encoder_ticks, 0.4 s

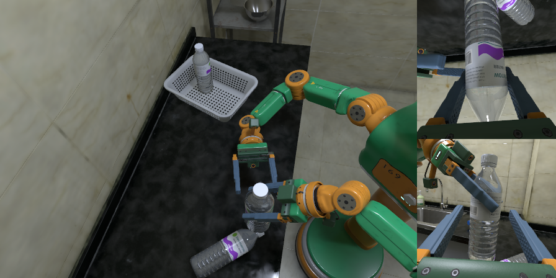R joints 19 75 -30 96 7 51 -111, 422 -173 238, 48 85 20, 87 -49 -1, 80. L joints 111 6 -89 87 -104 53 -134, 458 -142 253, 56 -56 -61, 71 70 0, 57. Torso joints 733. Camera 603 63 906, -19 -53 -83, -87 48 -11
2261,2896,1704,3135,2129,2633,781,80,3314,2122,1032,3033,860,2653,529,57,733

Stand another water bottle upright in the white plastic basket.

2384,3003,1661,3184,1971,2590,1005,80,3317,2124,1034,3036,863,2657,530,45,733
